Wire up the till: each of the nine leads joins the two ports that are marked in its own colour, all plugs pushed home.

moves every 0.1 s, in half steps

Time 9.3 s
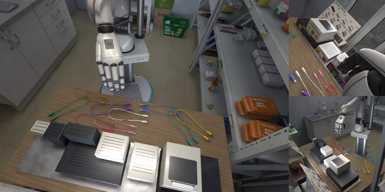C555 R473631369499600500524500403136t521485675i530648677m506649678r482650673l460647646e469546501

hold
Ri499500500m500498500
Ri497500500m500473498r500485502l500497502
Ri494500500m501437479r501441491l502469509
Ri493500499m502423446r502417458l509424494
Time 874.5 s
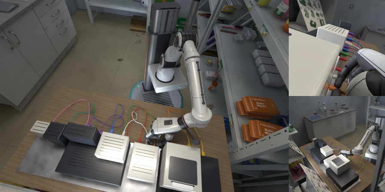C555 R522695303474592469404480519000t524553655i526578658m509565589r485562579l468560572e562614420

hold
hold
hold
R500498493
R499498491
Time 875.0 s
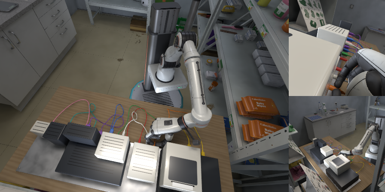C555 R522695303474592469404480519000t524553655i526578658m509565589r485562579l468560572e562615420

hold
hold
R499498496t503514493i503486492
R500498500t501500500i500499500l500500501
Rt500499500i500501500l500500501
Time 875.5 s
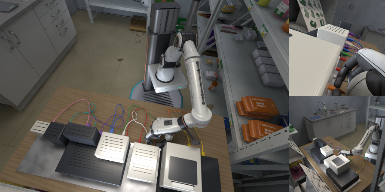C555 R522695303474591469404480519000t524553655i527578658m509565589r485562579l468560572e562614420

Rt500498500i499502500l501500500
Rt500497500i500503500l501500500
R499500503t500497500i499503500
Rt500493500i498510499m500498506r501497504l501497503
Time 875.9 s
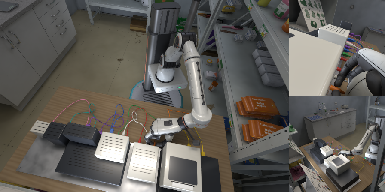C555 R522695303474592469404479519002t524550655i526581658m509565589r485562579l468560572e562615420

Rt500496500i499507499m500497510r500498504l501498503
Rm500497511r500497509l501499506
Ri500500499m499500509r500499506l501499504
Rm499501506l502497505
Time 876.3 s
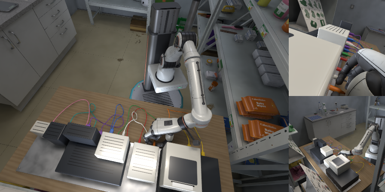C555 R522695303474592469404479519008t524546655i525588657m509561600r486558586l469558577e562614420

Ri500499500m500500503r500500503l501498505
R501494504t500498500i499502500m500500502r500500503l501498504
R507476514t500497500i499503500r500500503l500500503
R512456525500498500500r500500503l500500502
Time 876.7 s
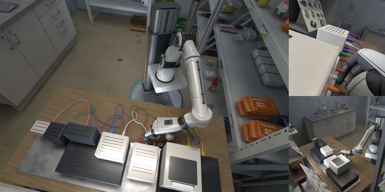C555 R523693304474592469404479519010t524544655i525590657m509562605r486558591l470555583e562614421

R514452539499488498500i500501500m500500501l500501502
R513460544502476496500r500499502
R510472544503470493500
R507482539501466494500
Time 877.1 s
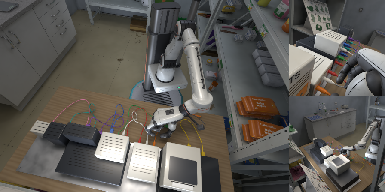C555 R526685311480592467402481507012t524543655i525591657m509561605r486557594l469555585e561606437

R506490537501464494500
R506492537502464492500
R506494534502464492500
R503494534500466493500
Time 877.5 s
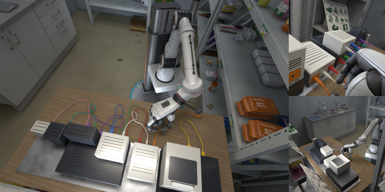C555 R528684319496593464404487477012t524542655i525591657m509561605r486557594l469555585e558602454

R503496534502464492500
R504496531503464493500
R504496531501464494500
R504498531502464492500
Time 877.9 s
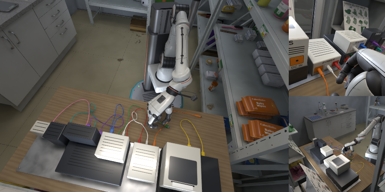C555 R530683326510594466413491452012t524543655i525591657m509561605r486557594l469555585e558601468

R504498531502466492500
R504500528500466493500
R506502530501468494500
R504502528501470494500
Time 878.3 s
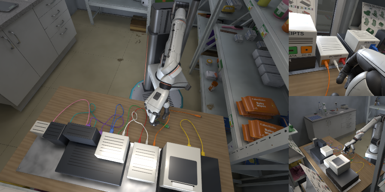C555 R532684333522593471428496431012t524543655i525591657m509561605r486557594l469555585e560601476

R506504527501472494500
R506510527501472494500
R507524524503474493500
R504538521501476494500
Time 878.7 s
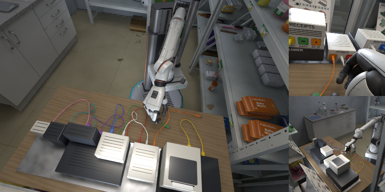C555 R533685338529593476441498420012t524543655i525591657m509561605r486557594l469555585e561602478

R503546512499486496500
R501546504
R500528500
hold
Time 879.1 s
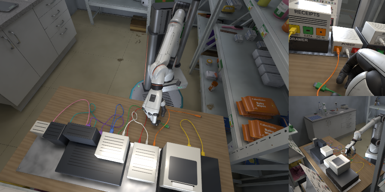C555 R534695340533592479448500415012t524543655i525591657m509561605r486557594l469555585e561601475

hold
R499514498
R498528497
R498538494
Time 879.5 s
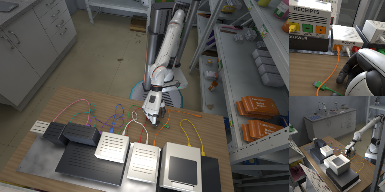C555 R534698340533592479448500415012t524543655i525591657m509561605r486557594l469555585e560601473

R498532494500500500500
R498522497
R500510500
R509502496
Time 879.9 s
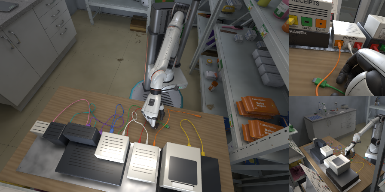C555 R534703339534592480448500415012t524543655i525591657m509561605r486557594l469555585e559601470

R518500491
R523500487
R523500487
R523498487
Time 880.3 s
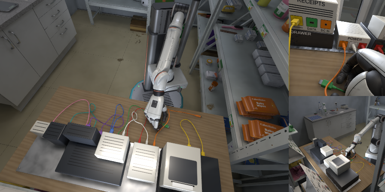C555 R538703337533592480448500415012t524543655i525591657m509561605r486557594l469555585e558601469

R520498487
R518498491
R513498494
R508498497
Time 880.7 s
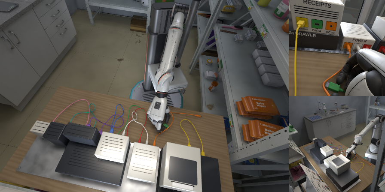C555 R542703334533592479448500415012t524543655i525591657m509561605r486557594l469555585e558601468

hold
hold
hold
R500502500
R500504500
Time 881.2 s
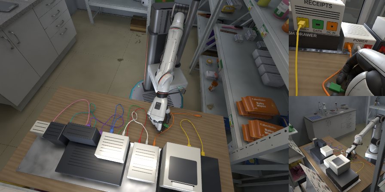C555 R542703334533592479448500415012t524543655i525591657m509561605r486557594l469555585e558601468

R500504500
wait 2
Rt500505500i500495500
hold
Ri500495500
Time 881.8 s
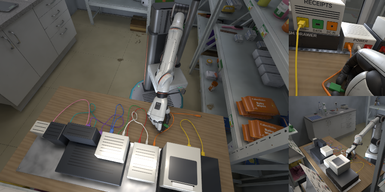C555 R542704334533592479448500415006t525547655i525587657m509561605r486557594l469555585e558601468

Rt500502500i501495500
Rt500502500i501495500
Rt500502500i501495500
Rt500501499i500497499r500500499l501500499
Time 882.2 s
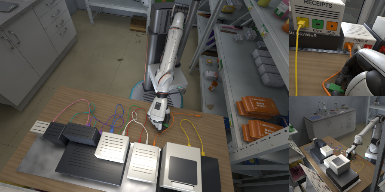C555 R542704334533592479448500415003t525548655i526583657m509561605r486557594l469555585e558601468

Rt500507497i501492496m500500496r500501496l501501497
Rt501513494i502487493m500499495r500500496l501501496
Rt502515494i503486493r500500496l501501496
Rm500500495r500500496l501501496
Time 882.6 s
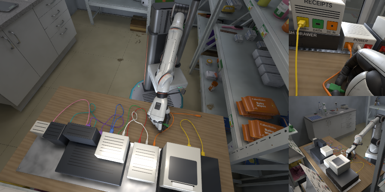C555 R542704334533592479448500415001t525549654i526582656m509561601r486557589l470557580e558601468

Rt501513495i502487494m500500495r500500496
Rt501514494i502486493m500500496r500501496l500501497
Rm500500496r500501496l500500497
Rm500500496r500501496l500501497
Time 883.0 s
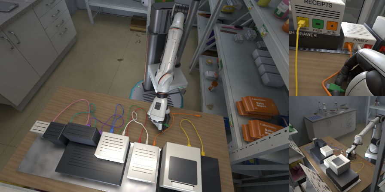C555 R542704334533592479448500415001t525549654i527582657m509561594r486558584l470558576e558601468

Ri502485492m500500496r500501496l500501497
R495498503m500501497r499501497l500501497
R487492509
R473488518t501513495i501487494m500502498r499502498l500501498
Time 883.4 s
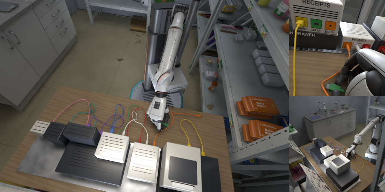C555 R540703335533592479448500415001t524549654i526582657m509562591r486559581l469559573e558601468

R462488523t501508497i501491496m500502498
R456492527t501506498i501493497
R454494528r500501499
R459492525
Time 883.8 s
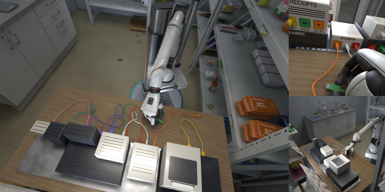C555 R531701341534592479448500415003t524549654i526582657m509564589r486561579l469560572e559601471

R469490518t501508497i501492496
R482490509t501509496i502490495
Rt501507497i501493496
hold
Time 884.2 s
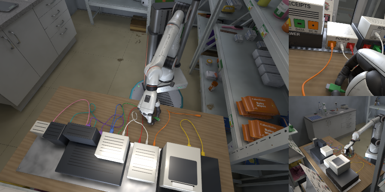C555 R528700343534592479448500415003t524549654i526582657m509564589r486561579l469560572e560601472

R501500502
hold
R500488500t501510496i502489495m500500501r500500501l501499501
R500466500t501513495i502487494
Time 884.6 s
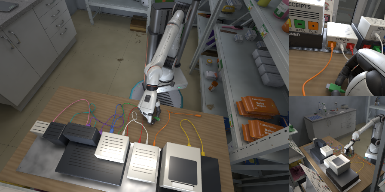C555 R528698343534592479448500415002t524549654i526582657m509564589r486561580l469559572e560601473

R503452501500506500500r500501500
R506456501502518499500t502514494i503486493m500500499
R510464501502526499500i503486492l500501500
R515470497502528499500t502517492i503483490
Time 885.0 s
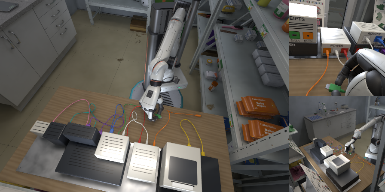C555 R529689342531592475436501423002t524549654i526582657m509564589r486561580l469559572e562602479

R518476495502526499500t503520491i504481489
R522478490502526499500t503522489i505478487
R527482489502528499500t503525487i505476485
R531484489502532499500t504527485i506474483
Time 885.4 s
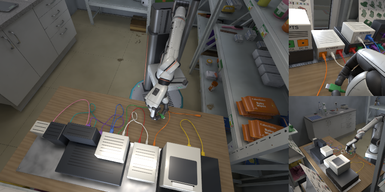C555 R534685340527592470422502438002t524550654i526582657m509564589r486561580l469560572e561602482

R534486487502534499500
R537486483502536499500
R537486480502536499500
R536486478503536498500
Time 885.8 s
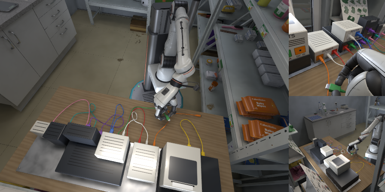C555 R541682336518592464408503461002t524550654i525582657m509564589r486561580l469560572e558602479

R535486477503538498500
R533486473502538499500
R530484470501536497500
R528482469502536496500
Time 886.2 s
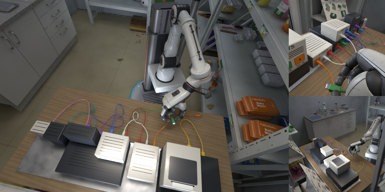C555 R548678330509591460401504488002t524550654i525582657m509564589r486561580l469560572e558601466

R524482467502536496500
R523482466502536496500
R520486462503534498500
R522488457503532498500
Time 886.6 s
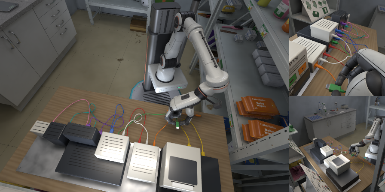C555 R551674323500592460401506513002t524550654i525582657m509564589r486561580l469560572e562603450

R518500452502522496500
R513512448501510497500
R507518452
R504516463
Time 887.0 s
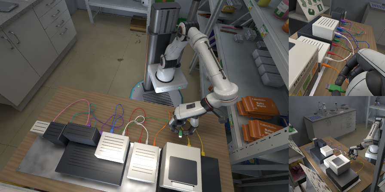C555 R554676311497592462403506524002t524550654i525582657m509564589r486561580l469560572e566608434

R502510477
hold
Rt504523488i505477486m500501499r499500499l500500499
R499498503t503519491i504481489m500501497r499501497l500501498
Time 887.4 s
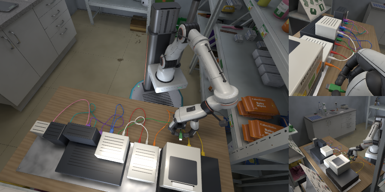C555 R555677309497592461403507523002t524550654i526582657m509564589r486561580l468560572e566609432

Rt502515493i503484491m500501497
Rt502512494i503487493m500500499
R500498500m500500501r500500501l501499501
R498498494499500498500
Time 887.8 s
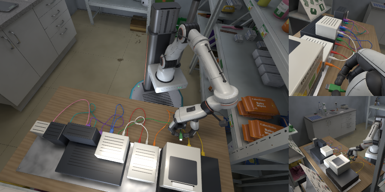C555 R555677309497592461403507523002t524550654i527582657m509565587r485562578l468560571e566609432

R495498489499500496500m500499502
R492498481498502494500
R492498477498504494500
R492500474498502494500t502514494i501486492
